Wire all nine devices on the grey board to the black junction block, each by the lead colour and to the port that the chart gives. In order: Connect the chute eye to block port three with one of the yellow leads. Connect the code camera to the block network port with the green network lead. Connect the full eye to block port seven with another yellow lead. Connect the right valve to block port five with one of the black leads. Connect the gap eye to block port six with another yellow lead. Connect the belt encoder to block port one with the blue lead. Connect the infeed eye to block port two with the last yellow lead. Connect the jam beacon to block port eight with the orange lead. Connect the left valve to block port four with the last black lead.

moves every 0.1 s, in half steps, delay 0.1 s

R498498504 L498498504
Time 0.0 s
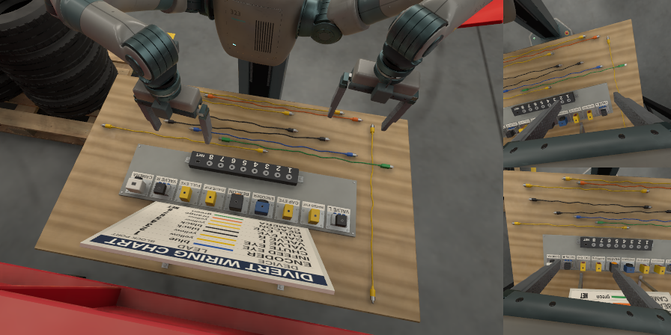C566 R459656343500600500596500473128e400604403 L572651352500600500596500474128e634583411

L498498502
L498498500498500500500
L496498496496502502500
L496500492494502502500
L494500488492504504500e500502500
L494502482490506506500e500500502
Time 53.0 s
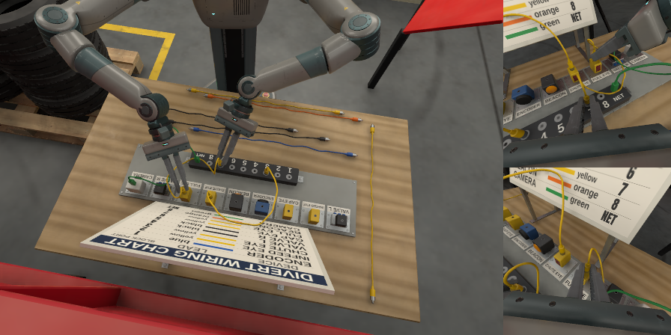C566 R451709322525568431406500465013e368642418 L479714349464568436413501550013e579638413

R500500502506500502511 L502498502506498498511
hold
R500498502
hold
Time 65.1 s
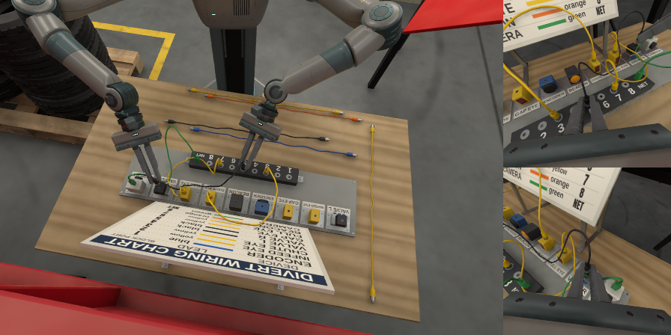C566 R429706329525570434406500465013e353638430 L498714346464568436413500549013e594635420

R506498484
R504500488
hold
R502502496
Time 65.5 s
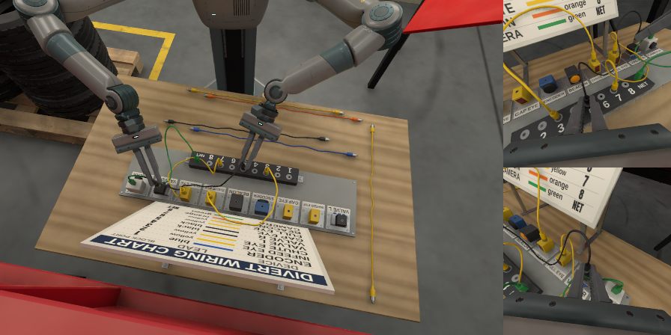C566 R430706327525571434406500465013e354638429 L498714346464568436413500549013e594635420

R500510498
R500518498
R500526500
R502528500
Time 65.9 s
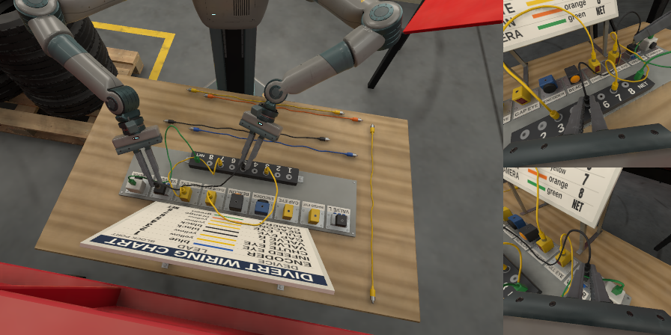C566 R430707326525570433406500465014e355639428 L498714346464568436413500549013e594635420

R502534500e508510492
R500540500e508510492
R500538500e508510492
hold
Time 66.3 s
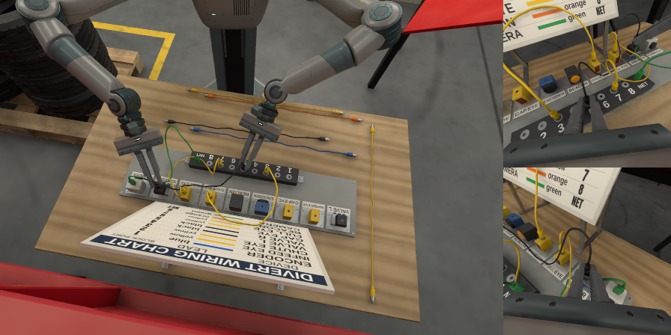C566 R430709326525569432406500465013e354640428 L498714346464568436413500549013e594635420

hold
hold
R500520502 L502520502
R500508502 L502506502
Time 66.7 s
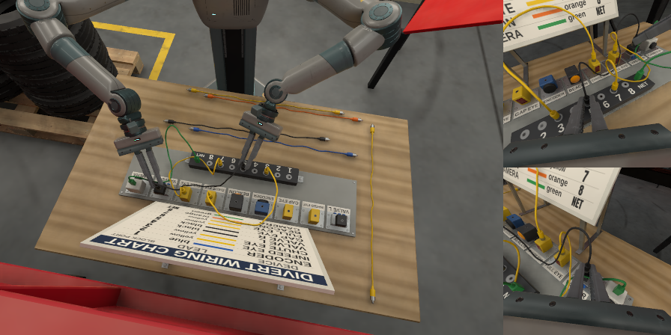C566 R430709326526568431406500465013e354641428 L498714346464568436413500549013e594635420

R500500502 L502500502
R500494502 L502494502
R500492502 L502492502
hold
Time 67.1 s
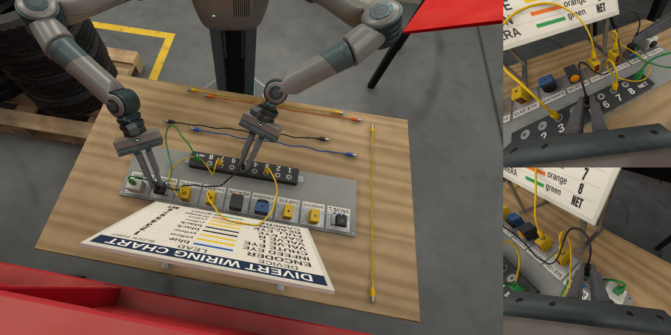C566 R430709326525571434406501465013e354639428 L498714346465570438413500549013e593633421

hold
hold
R502512504 L502512502e494508494
R502530504 L502530502
R502536504 L502536502
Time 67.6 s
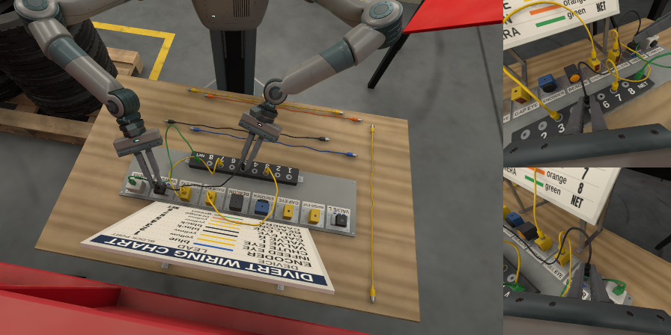C566 R430709326525571434406500465013e355639428 L498714346465571438413500549013e593632421

hold
R502520502 L502520502
R502504502 L502504502
R500500502508500502500 L502500502
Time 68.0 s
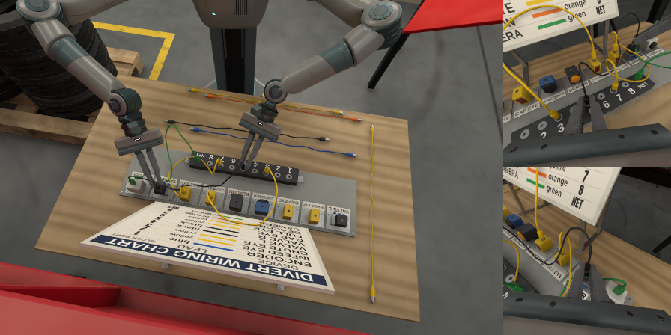C566 R430709326525568431406500465013e354641428 L498714346464568436413500549013e593635420

R500498502506500502511 L502498502504500496510
L502498502502500498500
hold
hold
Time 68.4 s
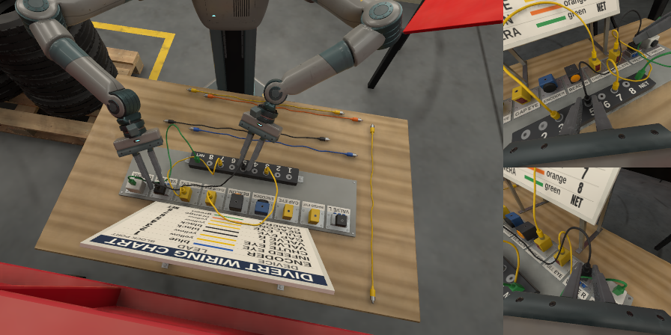C566 R430710325525571434406500465024e354640428 L498714345465570438413500549023e593632420

hold
R502498504
hold
hold
hold
